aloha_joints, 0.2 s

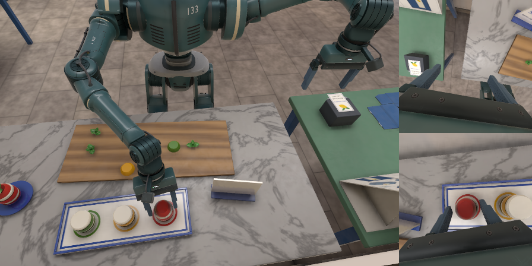R joints 86 10 -96 52 -102 61 32, 676 -53 936, 41 11 -91, 25 -97 -1, 64. L joints -18 114 29 94 114 -97 15, 400 448 1149, 0 0 -100, 0 -100 0, 110. Torso joints 412. Base. Camera 870 27 1585, -57 6 -82, 6 100 3
[-0.312, 1.994, 0.504, 1.638, 1.986, -1.696, 0.264, 1.00, 1.500, 0.168, -1.671, 0.904, -1.781, 1.058, 0.564, 0.58, 0.412, 0.000, 0.000, 0.000]

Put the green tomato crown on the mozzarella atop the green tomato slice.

[-0.310, 1.993, 0.504, 1.638, 1.985, -1.696, 0.265, 1.00, 1.520, 0.179, -1.666, 0.929, -1.776, 1.079, 0.573, 0.58, 0.412, 0.000, 0.000, 0.000]
